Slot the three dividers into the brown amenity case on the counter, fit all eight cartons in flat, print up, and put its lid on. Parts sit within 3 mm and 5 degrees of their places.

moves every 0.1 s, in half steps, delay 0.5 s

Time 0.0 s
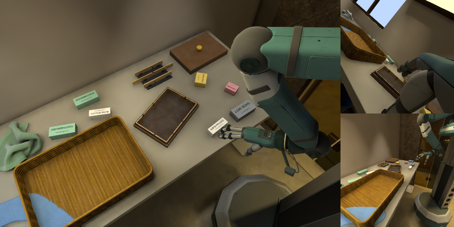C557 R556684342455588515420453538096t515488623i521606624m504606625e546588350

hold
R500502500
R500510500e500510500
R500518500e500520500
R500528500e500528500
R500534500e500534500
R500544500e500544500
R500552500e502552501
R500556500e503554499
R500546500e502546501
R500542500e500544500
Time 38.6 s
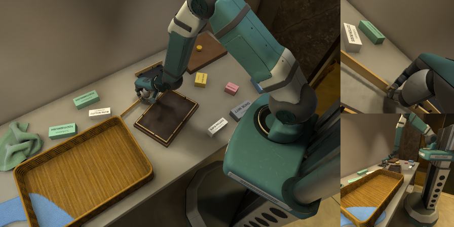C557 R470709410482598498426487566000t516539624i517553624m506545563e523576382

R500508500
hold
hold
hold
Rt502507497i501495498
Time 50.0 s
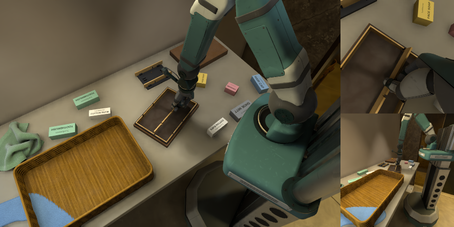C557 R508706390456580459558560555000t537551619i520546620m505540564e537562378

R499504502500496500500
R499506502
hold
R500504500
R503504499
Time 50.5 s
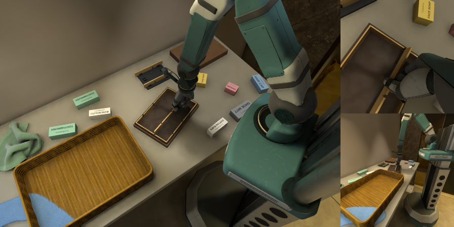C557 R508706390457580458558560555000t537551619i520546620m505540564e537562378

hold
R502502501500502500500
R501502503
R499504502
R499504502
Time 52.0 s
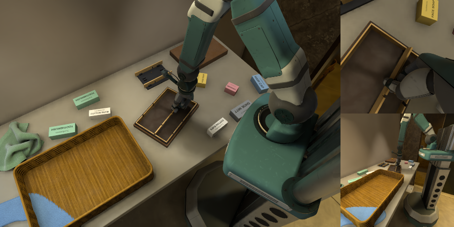C557 R508709391457580458557560556000t537551619i520546620m505540564e535564380

hold
hold
Rt503491503i500499500
Ri500500501
Rt503491503i500500499
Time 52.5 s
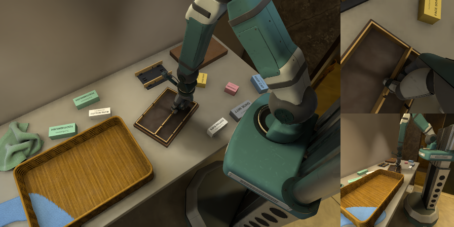C557 R507711391457580458557560556000t537550619i520546619m505540564e533566381

Rt503491502i500500499
Rt504493501
Rt501495501i500500501
Rt500499501
Rt501500500
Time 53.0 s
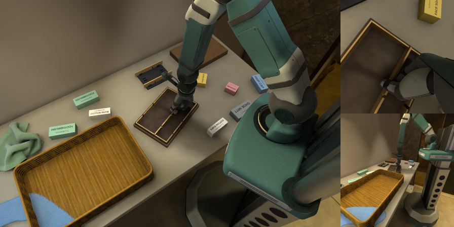C557 R508711391457580458557560556000t539544621i520545620m505540564e533566381

Rt500501500
hold
Rt500500499
hold
Rt508500498
R503498499
R504492497t507500499
R502472501500498500500t504500499
R497454510500492500500
R488460534502472501500
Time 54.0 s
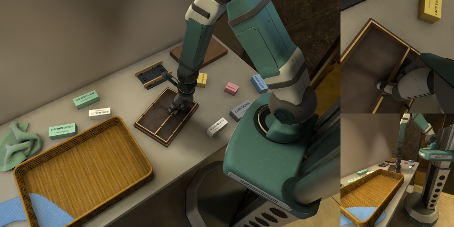C557 R508711391457580458557560556000t543537622i520545620m505540564e533566381

R477480558502450501500
R468496574502436501500
R466500577502432501500
R467500575502430501500
R465500574502428501500
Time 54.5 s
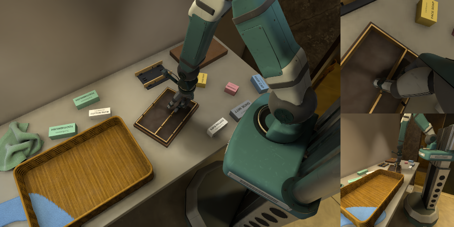C557 R508706391458580457556560557000t551537621i520545620m505540564e537562379

R463500573503426502500
R462500573503424502500
R460500572504424500500
R459500569504422500500
R457500568504420500500
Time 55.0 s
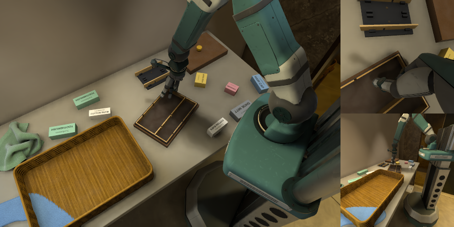C557 R501704408485580442518560578000t552537620i520545620m505540564e537566386

R457500565504420500500
R458500563504420500500
R458500559505418498500
R459500557505418498500
R460500555505418498500
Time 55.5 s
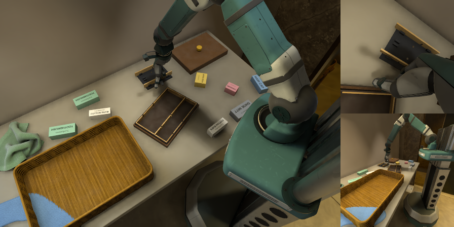C557 R492704427524582448464558573000t552537620i520545620m505540564e533577394

R463502555505420498500
R464502551505422498500
R470500545505430498500
R475500536505442498500
R484500525504458500500
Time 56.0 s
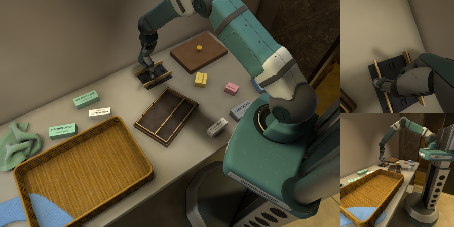C557 R482704445553583480424556532000t552537620i520545620m505540564e527590399

R488500516503472499500
R495500509
R498500503500496500500
hold
hold
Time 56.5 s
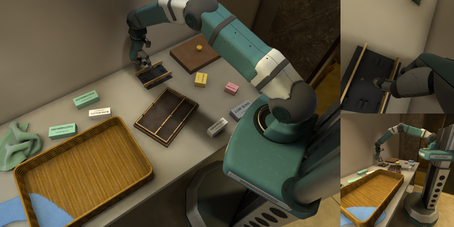C557 R474704458554582520420557483000t552537620i520545620m505540564e523602402

R503512499
R504522497
R503530499
R500530500
R500526500
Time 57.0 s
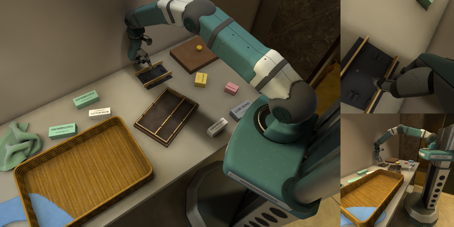C557 R472704461551581527423558473000t552537620i520545620m505540564e522604402

R500520500
R500514500
R500508500
R500504500
hold
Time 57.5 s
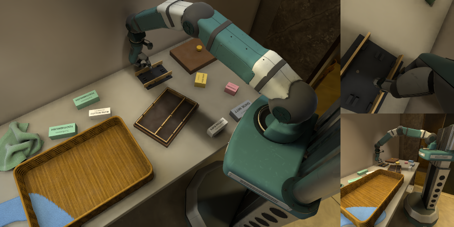C557 R472710461551581527423558473000t552537620i520545620m505540564e522608403

hold
hold
Rt493509499
hold
Rt493509499
